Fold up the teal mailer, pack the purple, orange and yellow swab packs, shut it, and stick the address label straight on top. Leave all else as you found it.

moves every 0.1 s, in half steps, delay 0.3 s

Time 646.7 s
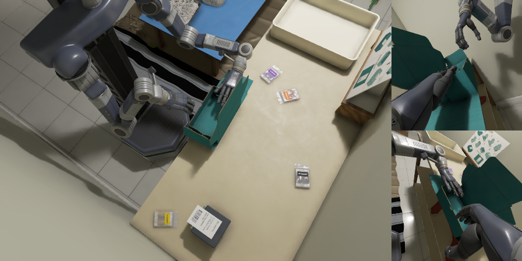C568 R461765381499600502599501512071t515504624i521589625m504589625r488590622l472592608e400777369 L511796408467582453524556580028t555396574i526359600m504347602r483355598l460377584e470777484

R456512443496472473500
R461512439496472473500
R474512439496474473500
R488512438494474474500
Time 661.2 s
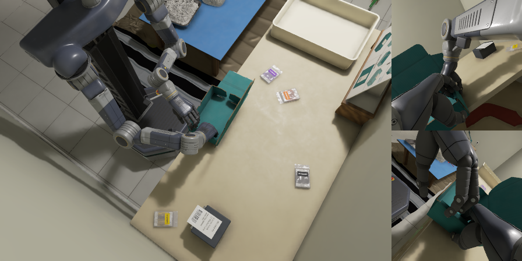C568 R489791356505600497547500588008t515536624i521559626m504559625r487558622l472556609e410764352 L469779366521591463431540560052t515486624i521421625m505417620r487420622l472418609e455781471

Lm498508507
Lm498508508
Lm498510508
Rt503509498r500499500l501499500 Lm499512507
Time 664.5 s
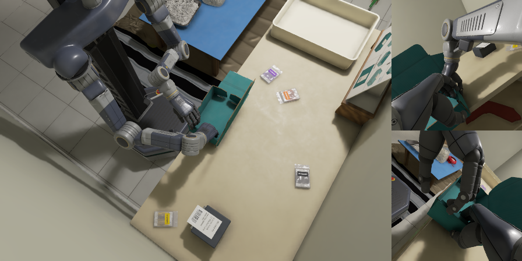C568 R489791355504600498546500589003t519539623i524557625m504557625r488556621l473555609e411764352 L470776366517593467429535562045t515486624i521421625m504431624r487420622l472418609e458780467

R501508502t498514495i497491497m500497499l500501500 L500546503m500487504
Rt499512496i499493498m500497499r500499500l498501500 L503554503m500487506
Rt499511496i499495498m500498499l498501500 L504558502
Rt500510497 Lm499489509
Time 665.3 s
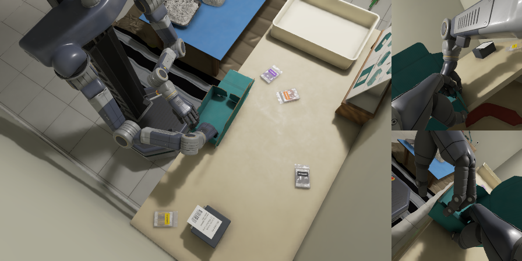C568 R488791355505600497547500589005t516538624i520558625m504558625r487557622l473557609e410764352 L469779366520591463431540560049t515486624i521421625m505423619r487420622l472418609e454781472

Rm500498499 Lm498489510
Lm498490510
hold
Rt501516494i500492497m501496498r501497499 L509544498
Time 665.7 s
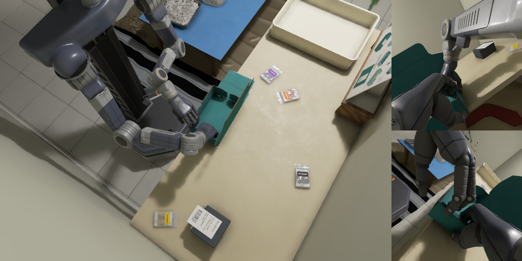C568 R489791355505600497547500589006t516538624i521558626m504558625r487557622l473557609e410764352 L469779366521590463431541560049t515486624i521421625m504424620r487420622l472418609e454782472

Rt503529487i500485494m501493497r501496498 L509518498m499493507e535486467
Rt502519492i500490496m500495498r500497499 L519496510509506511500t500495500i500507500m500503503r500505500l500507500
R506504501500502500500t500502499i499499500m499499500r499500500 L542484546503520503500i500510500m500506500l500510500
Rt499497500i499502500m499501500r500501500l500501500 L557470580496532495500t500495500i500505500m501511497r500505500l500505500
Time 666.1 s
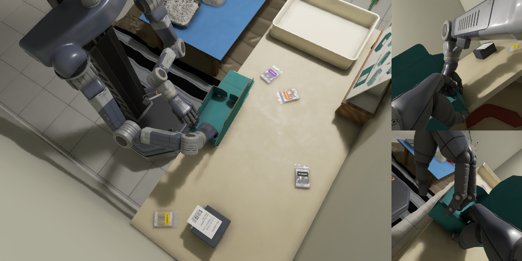C568 R489791355505600497547500589005t515538623i520558625m504558625r488557622l473557609e410764352 L469778367521590463431541560050t515486624i521421625m504421624r487420622l472418609e455782471

Rt499496500i499503500m500503500r500503500l500503500 L558460597491534489500t500496500i500504500m500508498r500505500l500504500
R498492504500502500500t500496500i500504500m500505500r500505500l500504500 L558460597490534488500t500496500i500502500r500505500
R498466501t500493500i500507500m500507500r500509500l500508500 L562464592491536486500m500502500
R500442500t500491501i500508500m500508500r500510500l499511500 L563474590490536485500t500499500
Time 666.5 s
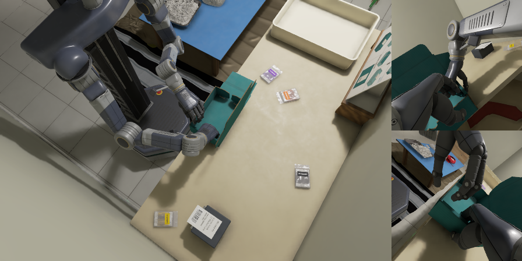C568 R490791355505600498547500588007t516537623i520559626m503558625r487557622l473558609e411764352 L477774374516591463439539569039t515481624i521429625m504426626r487425622l472426609e449783479

R501434502t500492501m500506501r500508500l500509500 L560490593490536485500t500491498i500506499m500503499
R500432503i501503500l500506500 L558506597491536486500t500499500i500501500m500501500
R498432504m500502500 L557516598491538486500t500499500i500499500m500499500
R511446517495502504500t500506500i501495500m501495500r500495500l500495500 L557522598491538486500
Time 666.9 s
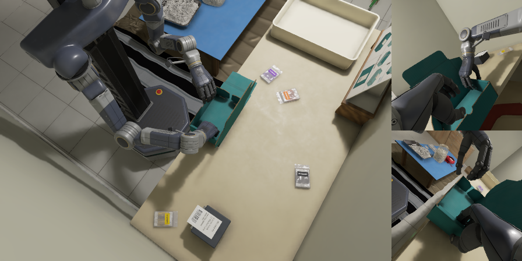C568 R489784355505600498548500588021t515530623i520566625m503565625r487566622l472566609e412762351 L490766394515586452462550578032t515478624i521430625m504431625r488430622l472428609e432784484

R540480552488508510500t500505500l500495500 L558524597491536486500m500499500
R554520572483510514500t500505500i500494500m500495500r500495500l500495500 L560526596490536488500
R541564557486506511500t500501500i500498500m500499500r500496500l500496500 L561530595490538488500
R521592529491504505500t501513497i499493498m500496499 L562536592493538488500
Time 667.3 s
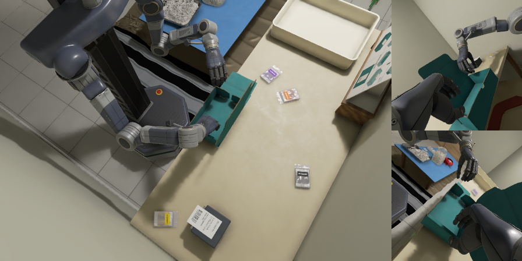C568 R490770356504600496548501587027t515526624i521568626m504568625r487569622l472571609e416757348 L502767414510581443490558581029t515475624i521431625m504431625r488430622l472428609e437784482

R506596511t500501500i500499500m500499500 L561546582494538487500e587476540
R500580503t501511497i499493498m500496499 L557562570493534488500
R498558501t499495502i500502501m500500501 L545582556491526492500
R500536503t499496501 L528590534492516496500
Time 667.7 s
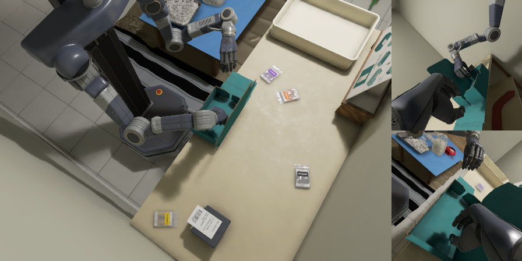C568 R499781367495599487552514584015t516533624i521562625m504563625r487563622l472564609e422757354 L516773435502575434517564575029t515475624i521431625m504431625r488430622l472428609e454782487

R500518503m500501501 L508582507494508499500
R497520500i500506502m500503501 L491560479497504500500
Ri501508502m500504501 L479530458
Ri501510503m500505501 L475496453503500500500
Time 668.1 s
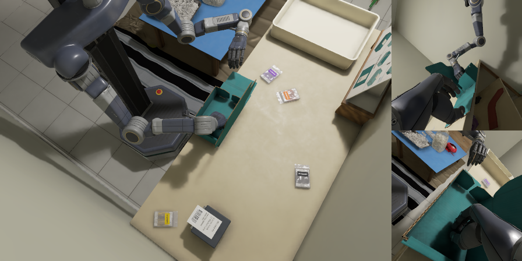C568 R499793367496599487553513584008t515535624i521556624m504559624r487562622l472564609e419761356 L525787446494570429535568564029t515475624i521431625m504431625r488430622l472428609e468776493

R497518500i501511504m499506502 L482456465510500497500
Ri501512504 L487426474516502495500
Ri500512504 L485416476518506493500
Ri500514504m500505502 L482420468519510492500t499500500
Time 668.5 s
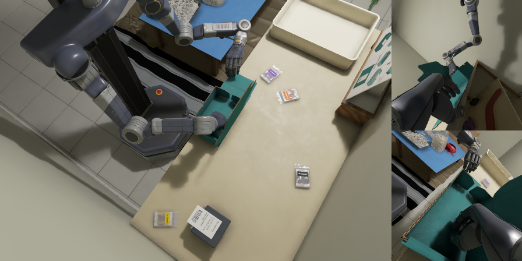C568 R499793367497599487553513584010t515532624i521556623m504559624r487562622l472564609e419761356 L521794439492570429536569563030t515475624i521431625m504431625r488430622l472428609e464778490

Ri500515504m500505503 L477426459519512492500t499499500e531488500
Ri501516504e488502492 L471432451519514492500
R498520501i501516504 L463442442519512492500t499498500
Ri501517504 L460454435518510490500t499497500
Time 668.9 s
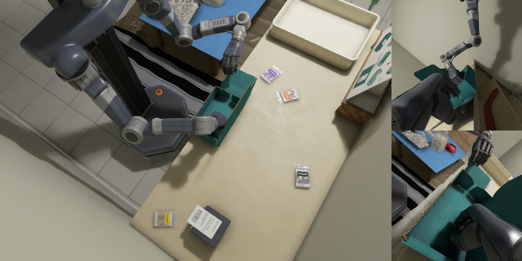C568 R499793367497599487553513584011t515532624i521556624m504561624r487562622l472564609e419761356 L517777433494579439542557570031t516477624i521431625m504431625r488430622l472428609e466778489

Ri501518504m500505503 L456468430517508489500
Ri501519504 L458480426516504492500t499497500
Ri500520504 L461496421517500496500t500497500
Ri500521504 L467514421517498496500
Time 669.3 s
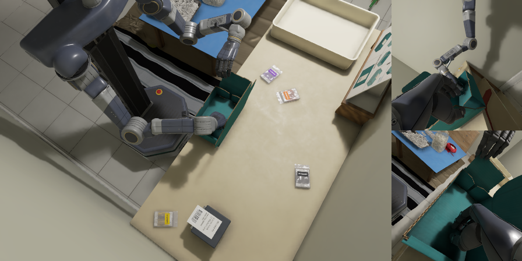C568 R499793367497599487553513584012t515532624i521557624m504561625r487562622l472564609e419760355 L509764421495588453552543574032t515477625i521431625m504431625r488430622l472428609e474774488

Ri500521504 L474536426513496494500
Ri501522504 L481554435512496493500t499497499
Ri501522504 L488574453512498493500
Ri501523504 L496572473509498492500
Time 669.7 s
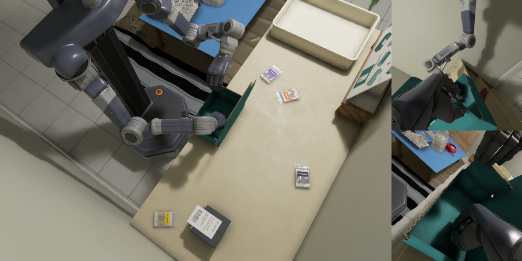C568 R499793367497599487553513584012t515532624i521558624m504561625r487562622l472564609e419760355 L501763404499594466555529578031t515476625i521431625m504431625r488430622l472428609e479772482

Ri501523504 L500544490
Ri501524504 L504498505
L510450515497500503500
Ri501524503m499503502 L517420527493502503500t501501500e546472496
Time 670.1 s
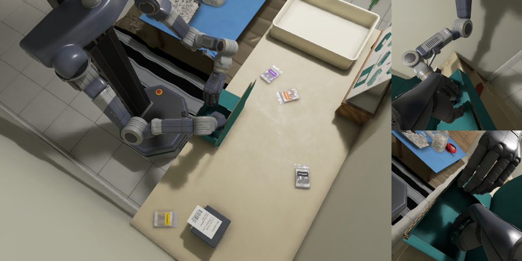C568 R499792366497599487553513584013t515532624i521559625m504562625r487562622l472564609e419760355 L498776394505597475554519582028t514474624i521431625m504431625r488430622l472428609e476773478

Ri501525503 L524416542487504506500
L535428559485504507500t501502500
Ri501526503 L551452572485504507500
Rm500503502 L564472579485502507500
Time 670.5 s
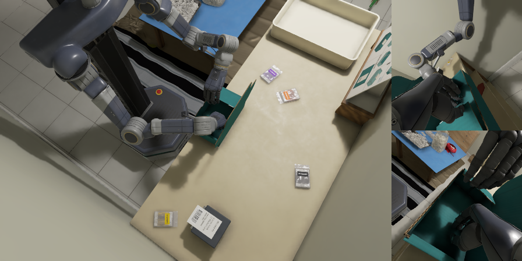C568 R499792366497599487553513584014t515532624i521559625m504563626r487562622l472564609e419760355 L499767396504596473555521581028t514474624i521431625m504431625r488430622l472428609e480771479

L574484584485502507500e521480542
Ri501527503 L576496580484500505500t500508500i500493500m500493500r500493500l500493500e519478555
Rm500502501 L571510566480488501500t500516500i500484500m500484500r500487500l500484500e496498539
L562522548477478498500t500519500i500481500m500481500r500485500l500482499e472518520
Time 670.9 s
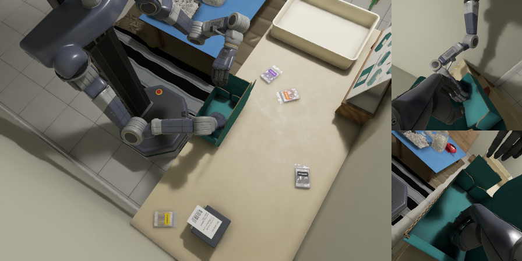C568 R499792366497599487553513584014t515532624i521559625m504562626r487562622l472564609e419760355 L509755410499592462555532577030t515475624i521431625m504431625r488430622l472428609e484768483

L553530534478472495500i500487500m500487500r500487500
L548542528479472494500
Ri502527502 L544566532485478494500
Rm500502500 L535578531489486496500
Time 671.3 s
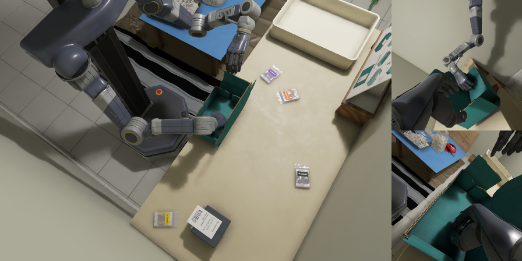C568 R499792366497599487553513584014t515532624i521560625m504562626r487562622l472564609e419760355 L523755423501586448549545575058t515489624i521416625m504416625r487418622l472413609e483767493

L517572515
Rm499501500 L503554500
Ri501526503 L499528498
hold
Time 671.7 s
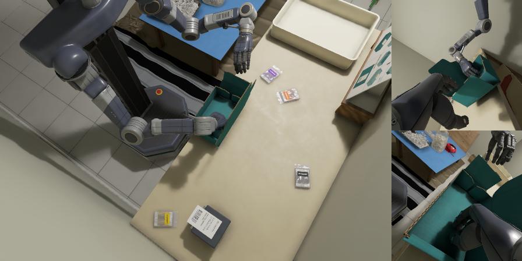C568 R499792366497599487553513584015t515532624i521561625m504562626r487562622l472564609e419760355 L533767429514578439538553576070t515496624i521411625m504411625r487411622l472409608e474773493

Ri501525503
Rm501500500
Ri501524503
Ri501523503
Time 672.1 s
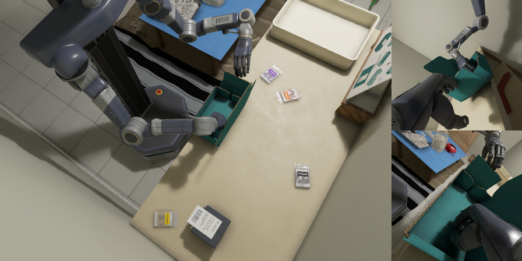C568 R499792366497599487553512584015t515532624i521562625m503563625r487562622l472564609e419760355 L533774429514578439538553576070t515496624i521411625m504411625r487411622l472409608e471775493

Rm500499500 L506504501
Ri501522504
hold
Ri500521504
hold
L503504500
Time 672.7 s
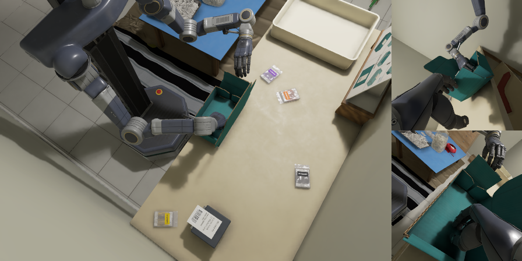C568 R499792366497599487553512584015t515532624i521562625m504562625r487562622l472564609e419760355 L533774429514578439538552576070t515496624i521411625m504411625r487411622l472409608e472775493

L502502483498502501500
Ri501523503 L500502462497506503500
L489498452495508504500
Ri501524502 L479494452494506505500
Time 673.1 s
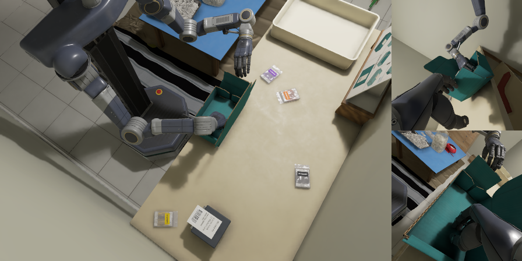C568 R499792367497599487553512584014t515532624i521560626m504562625r487562622l472564609e419760355 L533774428514578439538553576070t515496624i521411625m504411625r487411622l472409608e472775493

L473496455489508509500
Ri501524502 L473500455486512511500
L473508455483514511500
L473514455480514514500t500498500i500502500m500502500r500502500l500502501
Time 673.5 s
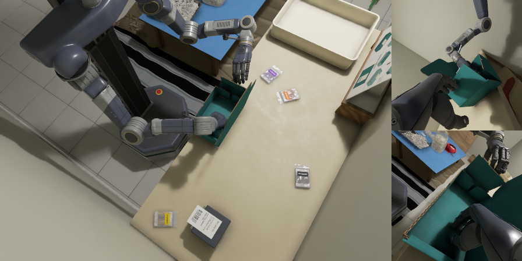C568 R499792367497599487553512584014t515532624i521560625m504562625r487562622l472564609e419760355 L530772418508576435540557572070t515496624i521411625m504411625r487411622l472409608e473775490

L475518456480514516500t500493501m500501500
Ri501524503 L476522458481512515500t500498500m500502500
L479522465492508506500
L487520474507506497500t500499500i500502500m500502500r500502500l500501500
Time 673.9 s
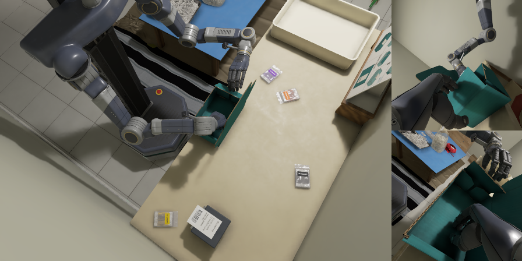C568 R499792367497599487553512584014t515532624i521561625m504562625r487562622l472564609e419760355 L523773407494567426541570559068t515495624i521412625m504412625r487412622l472409609e472775486

L492516484522504490500t500495500r500506500l500505500e510496502
L496516488531502488500t501491500i500504500r500505500e515494506
L495514491534500485500i500504500m500502500r500504500l500504500e517492502
L495516491536502484500t501493500i500505500r500502500l500502500
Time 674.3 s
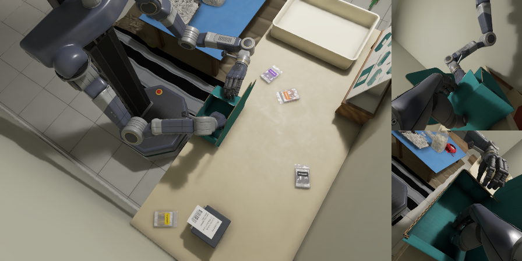C568 R499792366497599487553512584014t515532624i521561625m504562625r487562622l472564609e419760355 L518777400488566426543571556064t515493624i521413625m504413625r487414622l472412609e472775483

L497518493536504484500
L497520493534504485500
L499522493534502485500
L501524494536502487500t502493500i500503500m500503500r500503500l500503500
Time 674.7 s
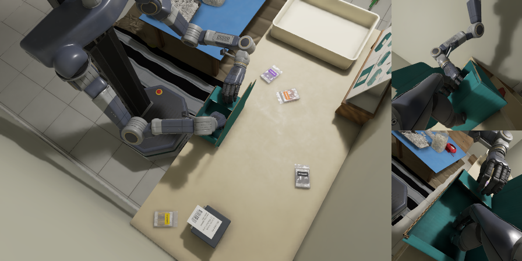C568 R499792366497599487553513584014t515532624i521561625m504562625r487562622l472564609e419760355 L518779399496584445551549571057t514488624i521416625m504415625r488419622l472417609e476773484

Ri501523504 L502528496537500488500i500503500r500504500
L505532496538496493500t501493500i500503500m500504500l500503500
L506534498532496498500i500504500r500503500l500503500
L508530501524498501500t500494499i500504500m500503499r500503500l500503500
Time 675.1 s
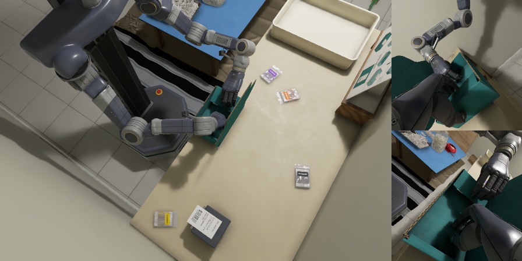C568 R499792366497599487553512584014t515532624i521561625m504562625r487562622l472564609e419760355 L518784398505595469556523580052t514485624i521419625m504417626r488420622l472419609e482770483

L508526504518498503500t500494499i500505500m500503499r500503500l500503500
Ri502523502 L509522505514498504500m500503500r500503500l500503500
Ri502524502 L508516507510500502500t500495500i500505500m500503500
L508510507t499494499i500505499m500503500r500503500l500502500
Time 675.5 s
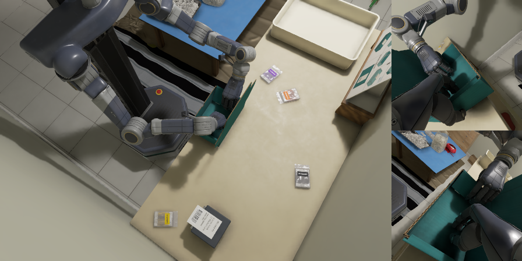C568 R499792366497599487553512584014t515532624i521560626m504562625r487562622l472564609e419760355 L519789399507599490554504584044t515481624i521422625m504421625r488424622l472423609e487766480

L507506505501500502500t501494500m500503500l500502500
Ri501524502 L506506508501500502500t501494499i500505499m500503500r500503500l500503500
L506504508t501494499i500506500m500503500r500503500
L505502506t501493499i500507500m500504500r500503499l500503500
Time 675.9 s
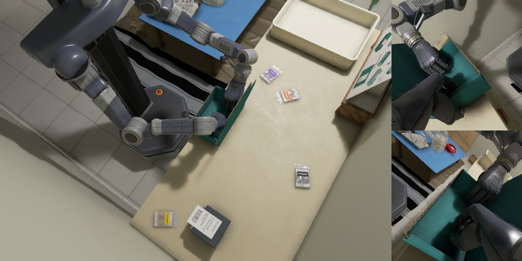C568 R499792366497599487553512584014t515532624i521561626m504562625r487562622l472564609e419760355 L520791400505600496554500584035t515475623i521426625m504424625r488428622l472425609e489764479

L504500505501502502500t501493498i500508499m500504499r500504499l500503500
L504498505500504500500t500492498i500509498m500504499
Ri500523503 L504498505500504500500t500491498i500510498m500505499l501503500
L505496506t500490498r500503499
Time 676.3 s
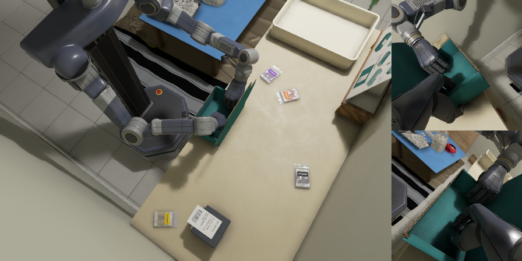C568 R499792366497599487553512584014t515532624i521562625m504562625r487562622l472564609e419760355 L520792400505600497554500584027t515470623i521428625m504428625r488430622l472429609e489764479

L505496506500504500500t500489497i500510498m500504499
Lt501487496i500511498m500504499l500502500
Ri501521503 L503500503500502500500t501485495i500512497m500505499
L503504503500502500500t501484495i499513497
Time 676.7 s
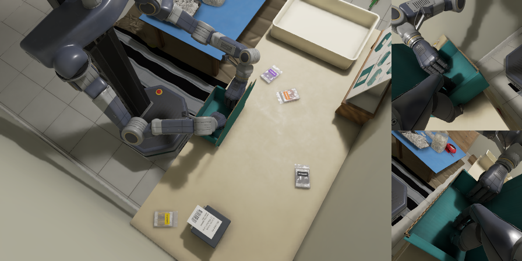C568 R499792367497599487553512584015t515532624i521563625m504562625r487562622l472564609e419761355 L521791401504600497556500583024t515469623i521430625m504430625r487432621l473432609e490763479

Ri501520503 L503506503t501483495i499514497m500505499l500501500
Ri501519503 L503508503t500482494m500506499
Ri501518503 Lt501481493i500515496r500502500l500501500
Ri501517503 Lt501479492i500516495m501507498l500501500
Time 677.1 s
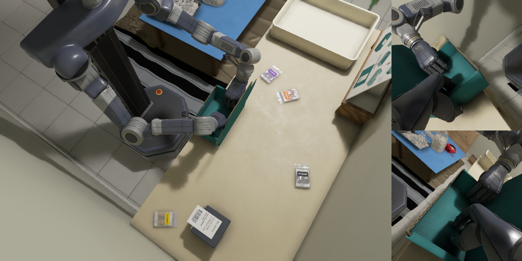C568 R499792367497599487553512584016t515532624i521564625m504562625r487562622l472564609e419761355 L521791401504600497558500581023t516469623i521431625m504431625r487433621l473434609e490763479

Ri501516503 Lt501478492i500517495
Lr500502500
Ri502516503 Lt501477491i499517495m500507498r500502500
Lt501475490i499518495m500507498r500503500l500501500
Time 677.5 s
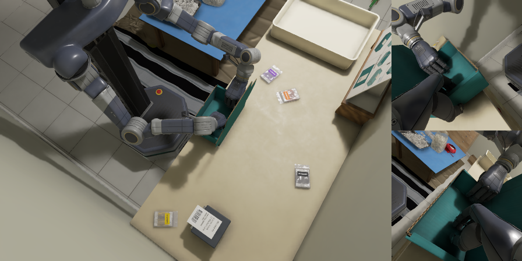C568 R499792367497599488553512584015t515532624i521563626m504562625r487562622l472564609e419760355 L521791401504600496558500581021t516468623i521431625m504432625r487434621l472435609e490763478

Lt501475490m500507498
Lt501474489i499517494m500507498r501503500l500502500
Lt501473488i499517494m500506498r500503499
Ri501517503 Lt502473488m500506499r500503499l500502500
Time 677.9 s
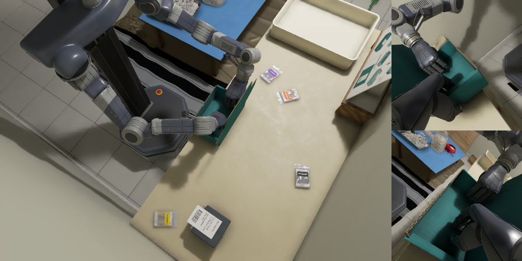C568 R499792367497599488553512584015t515532624i521562626m504562625r487562622l472564609e419760355 L522791402505600497558500582016t516466623i521435625m504435624r487436621l472435609e490763479

Ri501517502 Lt502473488i499515495m500505499
L495500494t503474487i500512496m500504499l500502500
Lt503472486i500514495m500505498r500501500l500502500
L495500494t503470485i500515494m500506498r500502500l500503500
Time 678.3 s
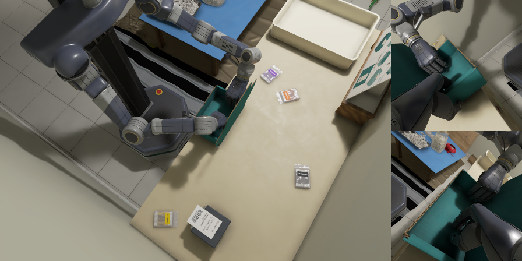C568 R499792367497599487553512584014t515532624i521561626m504562625r487562622l472564609e419760355 L522792403505600497558500582004t515461622i520442623m504441623r488439620l472438609e490763479

Lt503469484i499516494
Lt503468483m501506497r500502500
L495500494t504467482i499517493r500502500
Lt504466481m501507497
R496512501 Lt503470485i499515494m500506498
R496478501 Lt501476488i498512495m500504498
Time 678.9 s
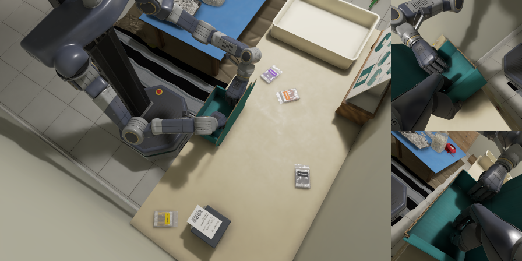C568 R499792367497599487553512584014t515532624i521562625m504562625r487562622l472564609e419761355 L522791402505600497558499582004t515461622i521442624m504442623r488442620l472441609e490763479

R495438504 L498500494t500480491i498510496m500503498
R489402509i500498500 L505502496t500483493i499509496m500503498
R484400518500504500500t500493500i499493498m500506500r500506500l501507500 L513502494t499492497i500505498m500502499r501500500
R490432526503516495500t500485501i499500498m500515500r500514500l500513501 L521502488500502500500t499493498m500502499
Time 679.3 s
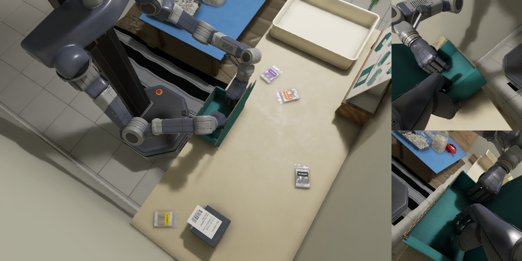C568 R499789366496599487553513584022t515532624i522576628m504562625r487562622l472564609e419760355 L522791401504600497558500581004t515460622i521442625m505441624r488442621l472441609e491763478

R498466533506530492500t500483500i499507498m500516500l499515501 L529504482500504500500t500492497r500501500
R501482533508536491500m500512500r500512500l500511500 L532504479t500490496r500501500
R503482536508536488500m500505500l501506499 L535504479t500488496m500503499
R503484536508536488500 L533506481499502498500
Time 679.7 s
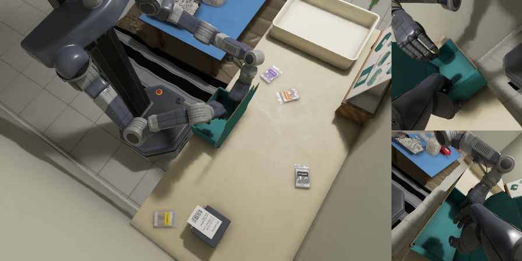C568 R497771370498599489560510580035t515523625i521574626m504571626r487571622l472573610e422756353 L525791399504600497559500581005t515462623i521441624m504441624r488441621l472441609e493760476

R505486537508534488500 L529506484r500502499l500502500
R507490538508534488500 L516506492t500489496i499506498
R511494535508536488500 L506506501500500500500m500504498
R512498534510536490500 L500506503
